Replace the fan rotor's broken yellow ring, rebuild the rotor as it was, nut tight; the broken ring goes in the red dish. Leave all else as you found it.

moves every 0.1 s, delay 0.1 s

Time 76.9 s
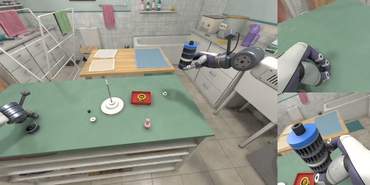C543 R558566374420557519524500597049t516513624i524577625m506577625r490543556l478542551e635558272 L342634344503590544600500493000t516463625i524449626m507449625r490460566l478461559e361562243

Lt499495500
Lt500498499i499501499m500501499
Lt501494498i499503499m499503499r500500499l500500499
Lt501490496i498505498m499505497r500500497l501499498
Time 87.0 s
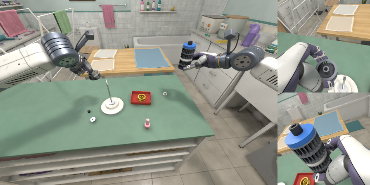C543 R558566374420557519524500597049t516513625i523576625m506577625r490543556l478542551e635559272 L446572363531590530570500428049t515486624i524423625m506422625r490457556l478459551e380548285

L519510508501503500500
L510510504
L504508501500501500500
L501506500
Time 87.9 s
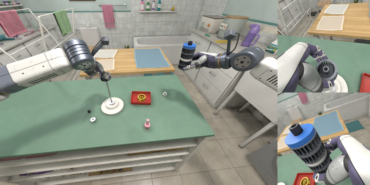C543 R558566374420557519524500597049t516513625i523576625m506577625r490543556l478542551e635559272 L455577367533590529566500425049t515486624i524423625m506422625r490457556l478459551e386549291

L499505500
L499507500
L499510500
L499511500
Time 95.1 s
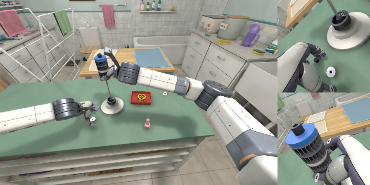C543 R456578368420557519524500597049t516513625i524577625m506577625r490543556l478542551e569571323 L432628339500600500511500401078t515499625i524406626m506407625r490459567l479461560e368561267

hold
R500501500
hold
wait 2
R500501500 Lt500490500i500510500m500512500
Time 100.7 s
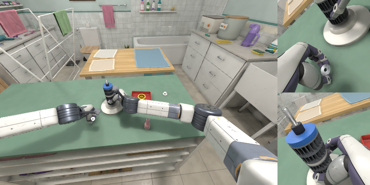C543 R456620368420557520524500597049t516513624i524577625m506577625r490543556l478542551e569594315 L432634339500600500512500401021t515473624i524437625m506436626r491460559l479460554e369564267

L503473504500494500500
L506466507500489500500r499499499l500499498e506487513
L508459509500485500500e509483519
L510455511499482500500e515481526
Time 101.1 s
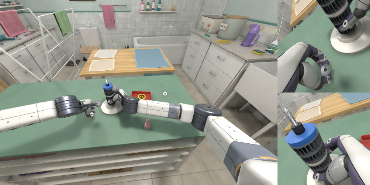C543 R456620368420557520524500597049t516513624i524577625m506577625r490543556l478542551e569594315 L433624341500600501522501402021t515473624i524437625m506436626r490459557l478459551e369562269

L510456511499482500500r500498499e516484526
L509456512500482500500e518481525
L509457512500482500500
L509455512500481500500
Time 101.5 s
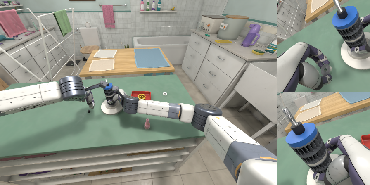C543 R456620368420557519524500597049t516513624i524577625m506577625r490543556l478542551e569593315 L436606345500600500544500410021t515473624i524437625m506436626r490457556l478458551e375554278

L510454513500480500500
L510455512500480500500
L511457512499481500500e527469522
L511463513499482500500e527463518
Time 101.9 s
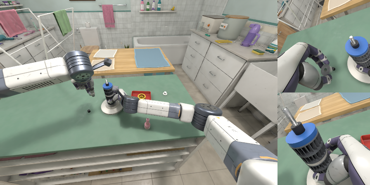C543 R456619368420557519524500597049t516513624i524577625m506577625r490543556l478542551e569593315 L440588349500600501566500425021t515473624i524437625m506436626r490457556l478458551e383546288

L512470516500482501500e530463517
L515479519500482501500e535468518
L519487523500481500500e541470519
L521494525500482500500e543474518
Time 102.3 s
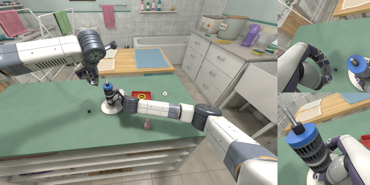C543 R456620368420557520524500597049t516513624i524577625m506577625r490543556l478542551e569594315 L445578356500600500582500443021t515473624i524437625m506436626r490457556l478458551e395533295

L520499525500483500500e543480517
L518501522500487500500e538485513
L515503518500490500500e532488509
L511503514501494500500e525490506
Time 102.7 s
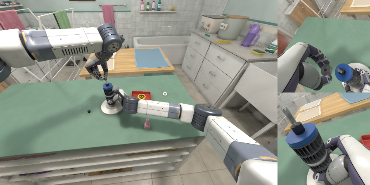C543 R456620368420557519524500597049t516513624i524577625m506577625r490543556l478542551e569594315 L453577365500600500593500462021t515473624i524437625m506436626r490457556l478458551e414524302

L507503509e516492503
L503502505e508495501
L500502502500500500500e503497500
hold
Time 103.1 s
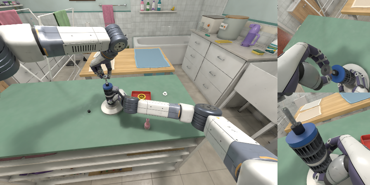C543 R456620368420557519524500597049t516513624i524577625m506577625r490543556l478542551e569594315 L455578368500600500594500465021t515473624i524437625m506436626r490457556l478458551e418522303

hold
L500500500
hold
L500501500
L499503501
L499506501
L499509501
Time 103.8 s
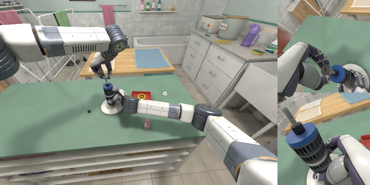C543 R456620368420557519524500597049t516513624i524577625m506577625r490543556l478542551e569594315 L455579368500600500594500465021t515473624i524437625m506436626r490457556l478458551e418522303

L500510500
L500511500
L500511501
L500511501
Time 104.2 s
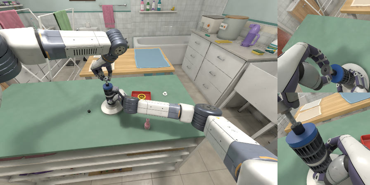C543 R456620368420557519524500597049t516513624i524577625m506577625r490543556l478542551e569594315 L455582368500600500594500465021t515473624i524437625m506436626r490457556l478458551e418524304

L500509501
L500506500
L500504500
L500502500500503500500
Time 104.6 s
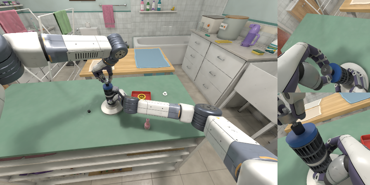C543 R456620368420557519524500597049t516513624i524577625m506577625r490543556l478542551e569594315 L455586368500600500594500465021t515473624i524437625m506436626r490457556l478458551e417525304

L500500500500518500500
L500500500500537500500e471495486
L500500500499551499500
L500500500500558500500i498508497m500509496e453502476
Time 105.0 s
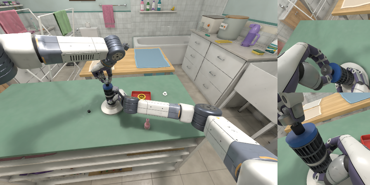C543 R456620368420557519524500597049t516513624i524577625m506577625r490543556l478542551e569594315 L455586368500600500579501438021t516473624i524437625m506436626r490457556l478458551e408524300

L500501500500560500500
L500500500500561500500e454514474
L499500500500557499500
L499500500500551499500
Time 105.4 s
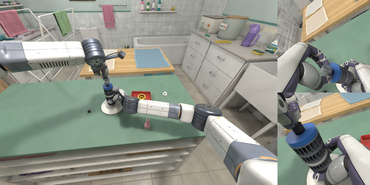C543 R456620368420557519524500597049t516513624i524577625m506577625r490543556l478542551e569594315 L455586368499600500522500402021t516473624i523436625m506436626r490457556l478458551e395527293

L499500500501533499500e482512489
L500500500500515499500
hold
hold
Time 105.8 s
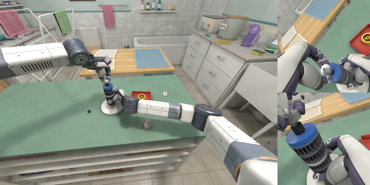C543 R456620368420557519524500597049t516513624i524577625m506577625r490543556l478542551e569594315 L455586368500600500474500403021t516473624i523436625m506437626r490457556l478458551e387532288

Lt499485496i499508498
L500500500500500500500t499493498i500504499m500504498
L500500500500502500500t501500500i500501500m500501500
L500500500500503500500t500502500i500498500m500498500
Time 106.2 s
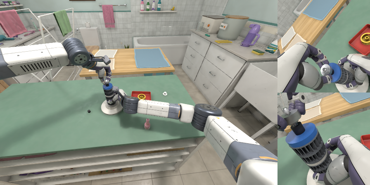C543 R456620368420557519524500597049t516513624i524577625m506577625r490543556l478542551e569594315 L455586368500600500474500403022t516473624i523436625m506436626r490457556l478458551e387532288

Lt500504500i500496500m500496500
Lt500510500i500489500m500487500r500501502l500501501
Lt499520500i500478500m500476499r500503504l500502505
Rt499523496i498489499m500489497 Lt499516500i500481500m500481499r500501505l500501504
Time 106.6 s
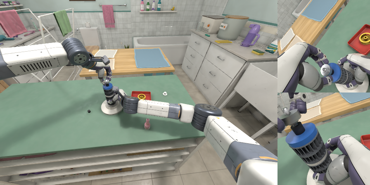C543 R456620368420557519524500597049t516513624i524577625m506577625r490543556l478542551e569594315 L455586368500600500471500404032t516478624i524431625m506431626r490457556l478458551e387533288

L500501501i500489500r500501503l501502504
L501501501m500498500r500500502l501501504
L503501502r500500502l501501504
L504501502r500500502
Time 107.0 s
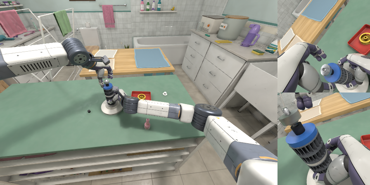C543 R456620368420557519524500597049t516513624i524577625m507577625r490543556l478542551e569594315 L456586368500600500471500404066t515494624i524413626m506412625r490459561l479461557e387533288

L506502503r500500502
L508502503r500500502l500500501
L509502503r500500502
L510502504
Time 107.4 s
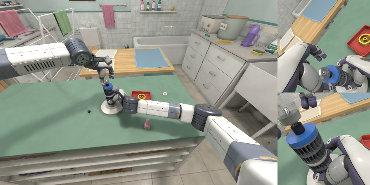C543 R456620368420557520524500597049t516513624i524577625m507577625r490543556l478542551e569594315 L458587368500600500471500404066t515494624i524413626m506412625r490459564l479461559e389533290

L511502504r500501501
L507503505r500501501
L497504507
L489504509
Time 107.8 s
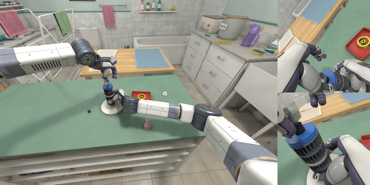C543 R456620368420557519524500597049t516513624i524577626m507577625r490543556l478542551e569594315 L461587370500600500471500404066t515494624i524413626m506412625r490460565l479461559e391533292

L486503510
L487501511
L487500511
L489500513e501500501
